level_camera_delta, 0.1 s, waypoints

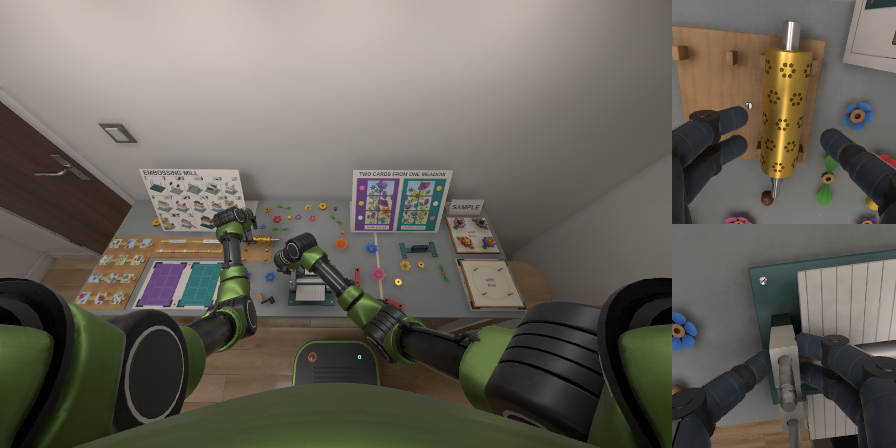R -168 853 315, 4 100 -2, 100 -4 -3, 13, tips 0 -14 145, 12 15 146, -12 16 146. L -364 862 498, 0 100 0, 1 0 100, 52, tips 0 35 145, 12 -34 147, -12 -34 146. Base. Head 0 57. Camera 938, 0 84 54, 100 0 0

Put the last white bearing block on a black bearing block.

R500499500500500500488t500499500i500499500m500499500 L502506500501500500499t500500500i500499500m500500500 B500499500 E498500
